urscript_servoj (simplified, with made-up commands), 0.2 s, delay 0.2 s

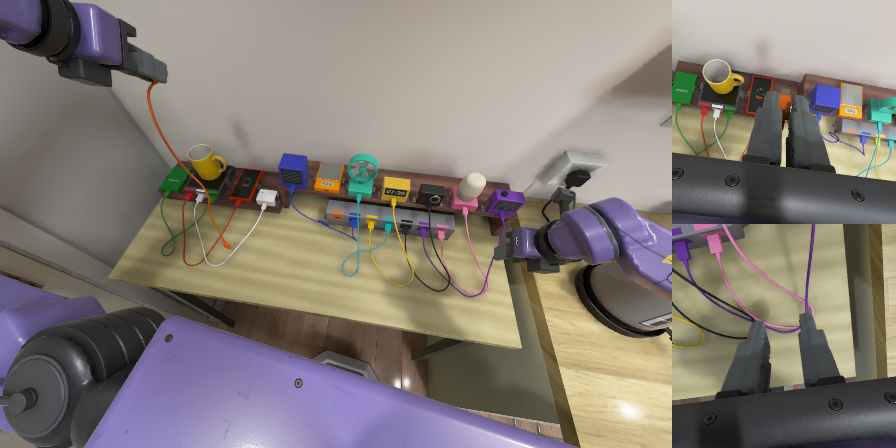R joints 123 76 54 130 57 83 24, 450 -272 186, 30 4 -95, 12 -99 0, 28. L joints 118 92 110 125 50 115 -1, 428 400 483, 71 8 -70, 12 -99 0, 11. Torso joints 828. Base. Head 16 57. Camera 117 19 680, 52 15 -84, 28 -96 0
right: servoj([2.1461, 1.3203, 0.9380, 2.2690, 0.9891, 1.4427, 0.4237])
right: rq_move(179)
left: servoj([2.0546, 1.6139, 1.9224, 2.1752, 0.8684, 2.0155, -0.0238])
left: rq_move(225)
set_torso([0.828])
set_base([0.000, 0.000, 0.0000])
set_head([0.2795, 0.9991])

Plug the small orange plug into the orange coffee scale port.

left: rq_move(255)
